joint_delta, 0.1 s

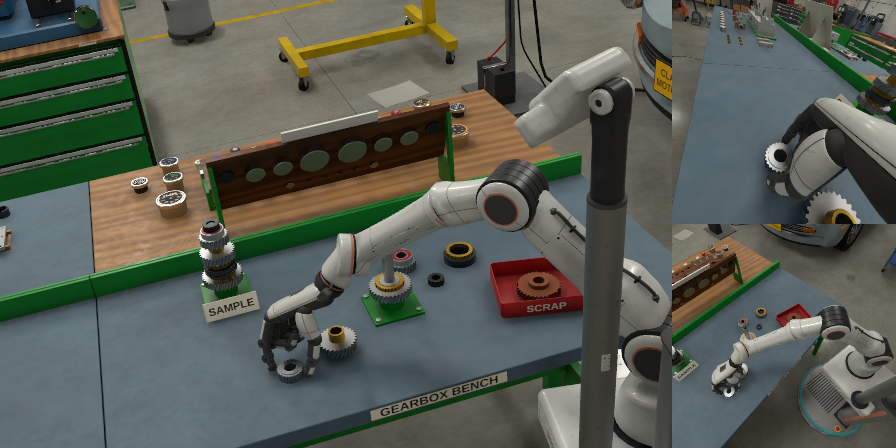R joints -53 43 84 47 33 -57, 399 662 23, -30 15 -94, 44 90 0, 40, tips 21 24 177, 21 110 178, 9 62 106, -14 57 94, -30 55 85. Torso joints 516. Base. Camera -1033 524 1249, 85 0 -53, -8 -99 -12

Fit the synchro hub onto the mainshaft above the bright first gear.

R500500500500500500484t500511500i500487500m500500500r500501500l500500500 B500500500
